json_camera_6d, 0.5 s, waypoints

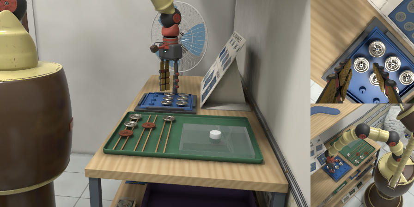R 61 -67 1325, 0 96 29, 61 23 -76, 52. Camera 388, 0 -95 -30
{"arm": {"position": [0.061, -0.067, 1.325], "rotation": [0.793, -0.180, 0.582, 0.609, 0.233, -0.758], "gripper": 0.052}}

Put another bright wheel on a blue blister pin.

{"arm": {"position": [0.055, -0.062, 1.222], "rotation": [0.727, -0.200, 0.657, 0.687, 0.219, -0.693], "gripper": 0.058}}
